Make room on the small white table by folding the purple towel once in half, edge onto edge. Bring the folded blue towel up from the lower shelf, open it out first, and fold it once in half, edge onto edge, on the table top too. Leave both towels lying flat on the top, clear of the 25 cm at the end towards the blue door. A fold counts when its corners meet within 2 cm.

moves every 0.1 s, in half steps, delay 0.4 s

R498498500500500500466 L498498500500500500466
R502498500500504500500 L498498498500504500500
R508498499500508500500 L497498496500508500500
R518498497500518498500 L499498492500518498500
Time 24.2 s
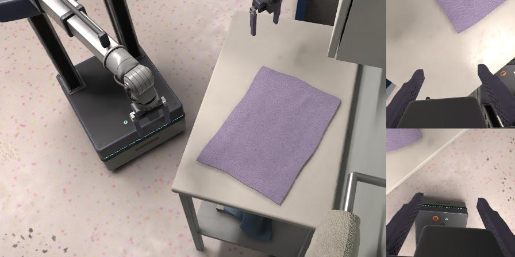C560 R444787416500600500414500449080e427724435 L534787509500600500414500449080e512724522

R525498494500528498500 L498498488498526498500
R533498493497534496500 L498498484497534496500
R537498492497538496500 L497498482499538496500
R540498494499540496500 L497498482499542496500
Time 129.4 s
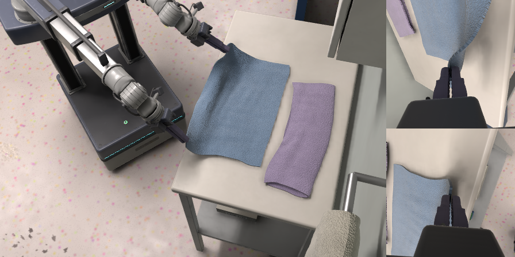C560 R465805415556581484420558516003e414754444 L502797498573568498435571528003e443754521

R505428481490502459500 L495436495493490467500
R506424483490504461500 L494434499493490467500
R506420483490504459500 L496432501493490467500
R505416481490502459500 L496430499491490467500
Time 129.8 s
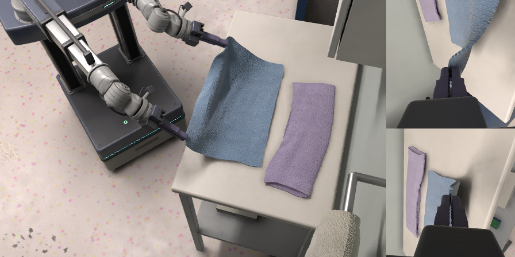C560 R466794411575563477439578513003e405754445 L501786496586551502450584520003e436754517

R503414481490502459500 L496430501491492465500
R503412481490502459500 L494428503491492465500
R506410483492502459500 L495426505491494465500
R505410481492502459500 L494426503491494465500
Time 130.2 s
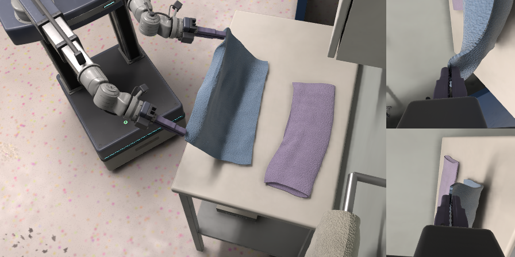C560 R468779408588540472461592508003e398754445 L500774495595531506468594512003e431754515

R503416481492502463500 L496432501493496469500
R502426484491502467500 L500440498494496473500
R502442488494500475500 L502456498495496479500
R501460492495500482500 L502470500496498486500
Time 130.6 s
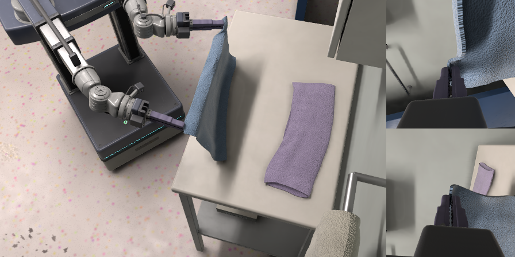C560 R469763404594514470486599503003e396754444 L499761495599510509490599505003e428754514

L500484502499498492500
hold
hold
R500498498
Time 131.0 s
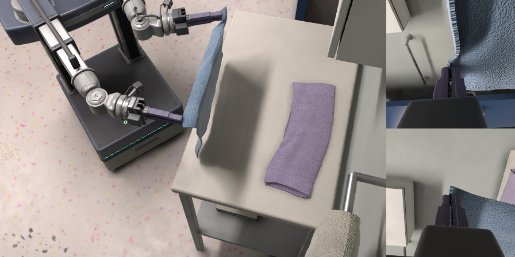C560 R469752402595497470503600499003e396754442 L499752494599496510504600500003e428754512

hold
L503500504
R512504496502502502500 L514506500501502504500
R529512490503502506500 L532514495499508506500
